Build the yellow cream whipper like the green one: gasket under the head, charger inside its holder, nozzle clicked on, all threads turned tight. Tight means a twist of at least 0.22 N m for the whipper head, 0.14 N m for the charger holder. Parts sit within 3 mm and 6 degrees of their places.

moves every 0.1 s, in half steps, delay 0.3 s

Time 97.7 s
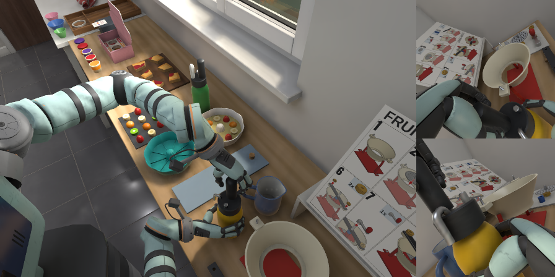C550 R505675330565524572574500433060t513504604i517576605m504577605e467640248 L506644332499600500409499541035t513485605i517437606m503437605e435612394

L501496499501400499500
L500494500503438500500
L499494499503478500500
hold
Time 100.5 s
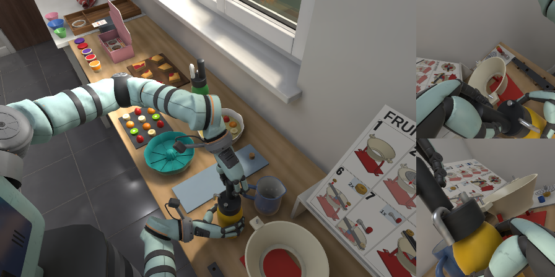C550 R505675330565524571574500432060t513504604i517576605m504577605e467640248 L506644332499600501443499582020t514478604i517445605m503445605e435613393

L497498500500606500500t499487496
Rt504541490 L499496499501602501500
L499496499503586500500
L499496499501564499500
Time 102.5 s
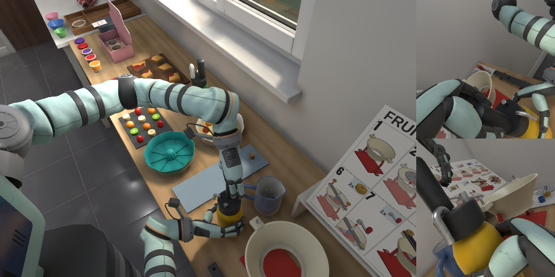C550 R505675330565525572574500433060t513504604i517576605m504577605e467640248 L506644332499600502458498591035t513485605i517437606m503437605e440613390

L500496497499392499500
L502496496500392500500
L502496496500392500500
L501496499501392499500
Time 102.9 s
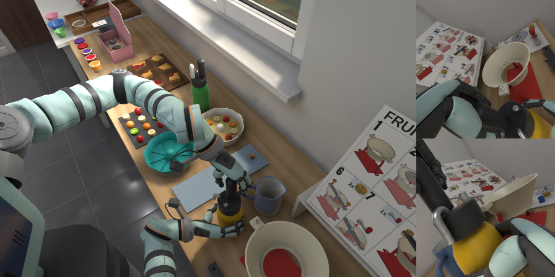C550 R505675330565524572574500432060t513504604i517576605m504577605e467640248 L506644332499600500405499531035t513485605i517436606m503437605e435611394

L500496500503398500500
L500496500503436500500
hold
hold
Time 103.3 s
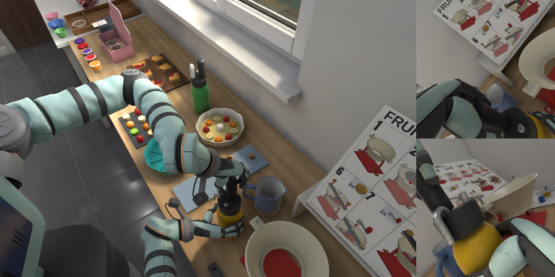C550 R505675330565524571574500432060t513504604i517576605m504577605e467640248 L506644332500600499413499451035t513485605i517436606m503437605e446607386

hold
L497496497
Lt500496500i500504500m500503500
Lt500493500i500506500m500506500
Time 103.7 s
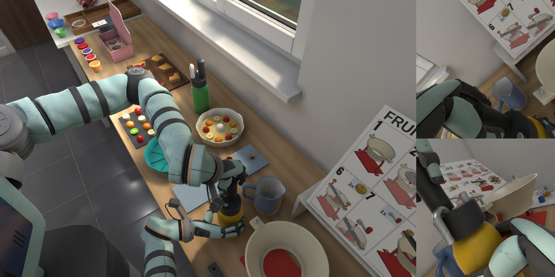C550 R505675330565524571574500432060t513504604i517576605m504577605e467640248 L507644332500600500423500436035t513485605i517436606m503437605e451602382

Li500506500
Lt500495500i500507500m500506500
Lt500500499i500507500m500506500
Lt500501500i500502500m500506500
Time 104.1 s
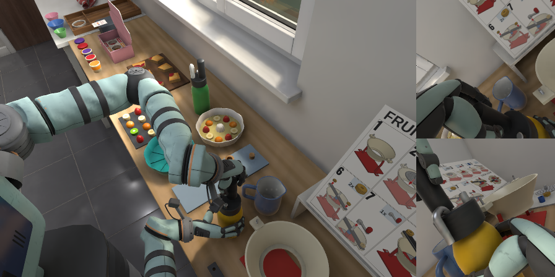C550 R505675330565524572574500432060t513504604i517576605m504577605e467640248 L506644332500600500423500436027t513481605i517441606m503441606e451602382

Lt500495499i500503499m500501499
Lt501488498i500505498m501500499
Rt502541490i500471497m500485498 Lt501483496i500509497m501502498
Lm500504498
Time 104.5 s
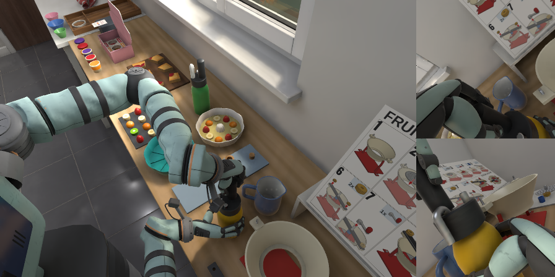C550 R505675330565524572574500433060t513504604i518576605m504577605e467640248 L506644332500600500423500436023t513481605i518445606m503446606e451602382

L497496497500506500500i499510497m500505498
L497496497500544500500
L497498497500586500500t500488497i499509498
L496498498500604500500t500489497i500508498m500504499
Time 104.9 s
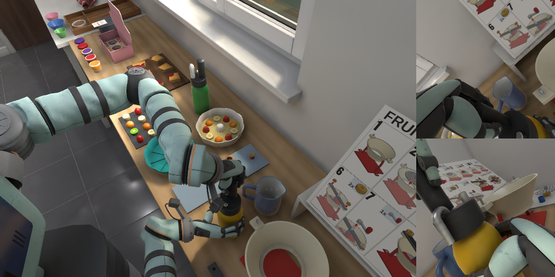C550 R505675330565524572574500432060t513504604i518576605m504577605e467640248 L506644332500600500422500437021t513478604i518445606m503445605e451602382

L496496498500606500500t500488497i500509498
L497498497499606499500t500486496i500510497
L499498496499608499500m501505498e467520517
L500496497500608500500
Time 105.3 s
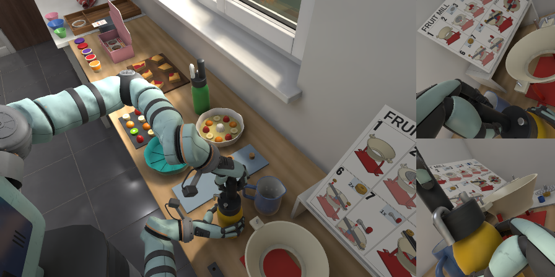C550 R505675330565524572574500432060t513504604i518576605m504578605e467640248 L506644332498600500400499495021t513478604i517445606m503445605e442609389

L499498499500606500500
L499498499500604500500
L499496499499606501500e543508464
L497496497499608501500
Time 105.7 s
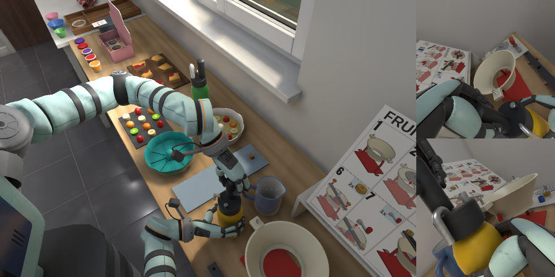C550 R505675330565524572574500432060t513504604i518576605m504578605e467639248 L506644332499600501428498569021t513478604i518445605m504445605e435612394

L497496497500606500500
L499496499501606499500
L497496497501604499500
L497496497501586499500
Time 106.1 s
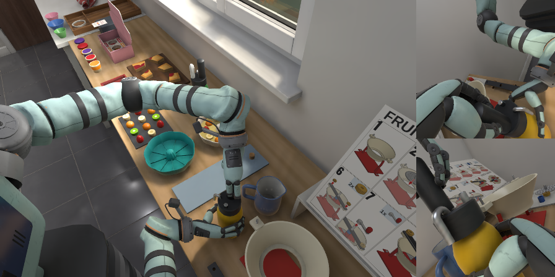C550 R505675330565525571574500432060t513504604i518576605m504578605e467640248 L506644332499600500500500600021t513479604i518445605m504445605e443613387

L499496499503564500500
L499496499503536500500
hold
Lt501487497i499508498m500504499
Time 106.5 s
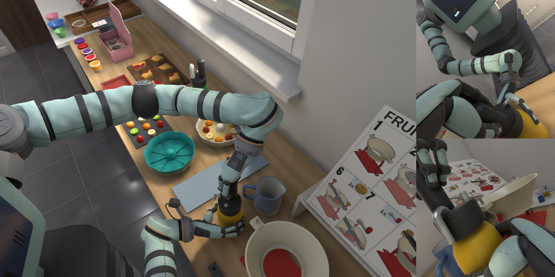C550 R505675330565524572574500432060t513504604i518576605m504578605e467640248 L506644332500600499564501577021t513479604i518445605m504445605e455607374

Lt501490498i499507498m500503499
Lt500492498i500505498m500502499
Lt500497500i500502500m500501500
L497494497501498499500t500501500i501500500m500499500
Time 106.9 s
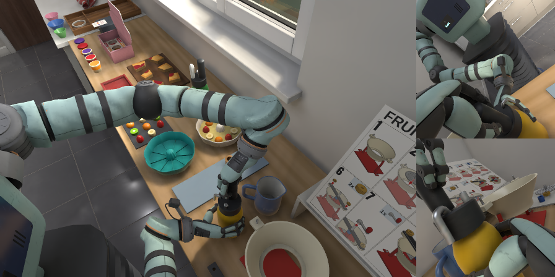C550 R505675330565524572574500432060t513504604i518576605m504577605e467640248 L506644332500600500572500570021t513479604i518445606m504445605e458605371

L497494497501484499500t500501500i500499500
L497496497500462500500t500502500i500499500m500498500
L497496497500430500500t500502500i500498500m500498500
L497496497500404500500t500505500i500493500m500494500
L499498499500394500500
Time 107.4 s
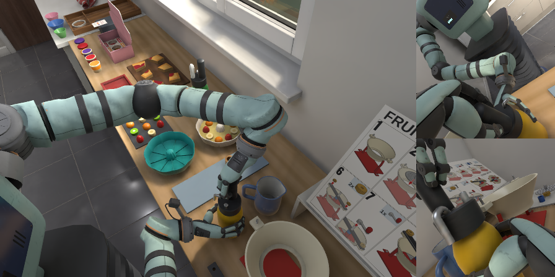C550 R505675330565524572574500433060t513504604i518576605m504578605e467640248 L506644332500600501565499576024t513481605i518444606m504444605e457605372

L499498499499392499500m500496500
L500496497499392499500t499500500e441516549
L500496497499392499500m500499500
Rt504541490 L499498496500392497500t500499500
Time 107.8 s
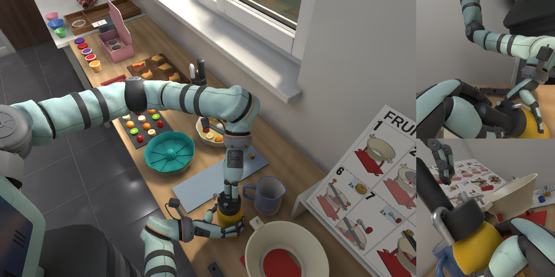C550 R505675330565524572574500433060t513504604i519576605m504578605e467640248 L506644332499600502499498600034t513485605i518437606m504438605e446611384

L499498496500392500500e481490518
L497496497499392499500
L499496499500392497500
L500496497499392499500
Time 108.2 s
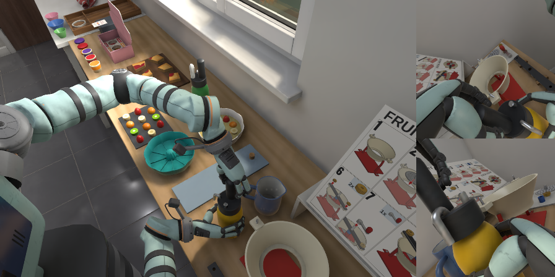C550 R505675330565524572574500433060t513504604i519576605m504578605e467640248 L506644332500600501432499573035t513485605i518437606m504437606e436611394

L500496497500390500500
L500496497501390499500
L499496499501400499500
L499496499503438500500
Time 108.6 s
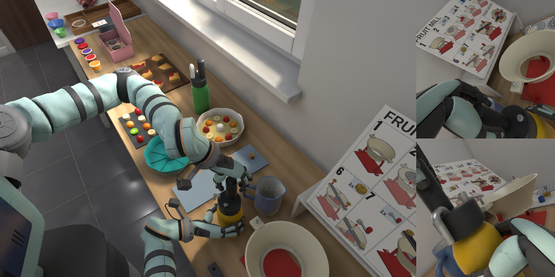C550 R505675330565524572574500432060t513504604i519576605m504578605e467639248 L506644332499600500400499500035t513485605i518437606m504437606e439608392

hold
L497496500
hold
hold
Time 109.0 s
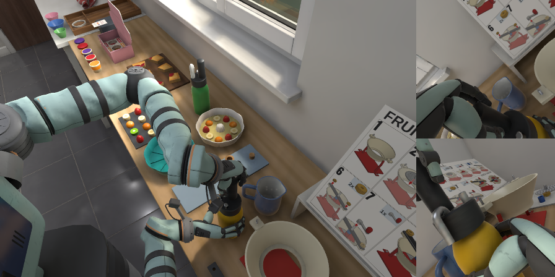C550 R505675330565524572574500432060t513504604i518576605m504578605e467639248 L507644331500600500423500436035t513485605i518436606m504437606e451602382

hold
Lt500494500i499506500m500505500
hold
Lt500494500i500507500m500506500
Lt500495500i500507500m500506500
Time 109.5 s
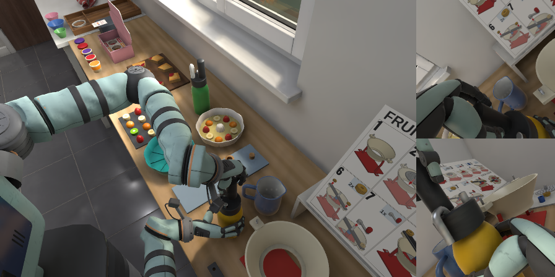C550 R505675330565524572574500433060t513504604i518576605m504578605e467639248 L506644332500600500423500436035t513485605i518436606m504437606e451601381

Lt500499500i500507500m500506500
Lt500498499i500503499m500501499
Lt500492498i500505498m500501499
Lt501485496i500507497m500502498
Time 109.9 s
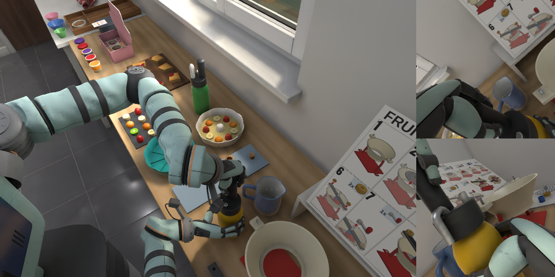C550 R505675330565524572574500432060t513504604i518576605m504578605e467639248 L506644332500600500423500436023t513479605i518443606m504443606e451601381

Lt501484495i499509497m500504498
Lt501487497i499508498m500504499
L497496497500524500500t500490498i499507498
L496496496500566500500t500491498
